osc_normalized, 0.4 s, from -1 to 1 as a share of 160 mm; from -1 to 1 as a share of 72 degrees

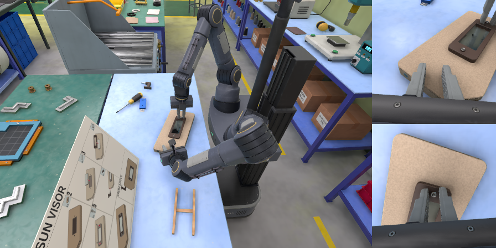R 342 -20 45, 0 0 -100, -100 -6 0, 15. L 420 183 36, 25 -87 -42, -96 -28 0, 24. Camera 415 802 787, -9 -71 -70, -100 9 4

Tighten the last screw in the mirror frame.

[0.000, 0.001, -0.001, -0.001, 0.001, 0.657, 0.73, 0.000, 0.000, 0.000, 0.000, 0.000, 0.000, 0.57]
